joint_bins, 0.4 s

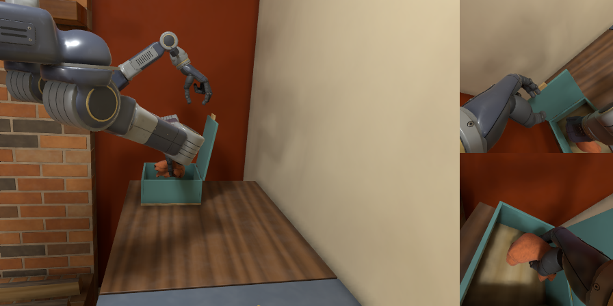R joints -19 68 -71 46 46 -54 25, 547 226 876, 0 0 -100, 74 68 0, 10, tips 16 34 123, 23 57 125, 6 61 124, -10 43 56, -22 41 51. L joints 31 87 -45 66 71 -92 -8, 619 185 1162, 0 0 -100, -82 57 0, 40, tips 15 -19 124, 23 -74 125, 6 -74 125, -10 -40 67, -21 -39 60. Torso joints 584. Base. Camera -106 -829 1270, 65 72 -24, 75 -65 8

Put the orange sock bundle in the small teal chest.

120 114 129 108 122 150 124 0 128 128 128 128 128 128 128 128 128 128 128 128 128 128 128 128 128 128 128 128 128 128 106 128 128 128 128 128 128 128 128 128 128 128 128 128 128 128 128 128 128 128
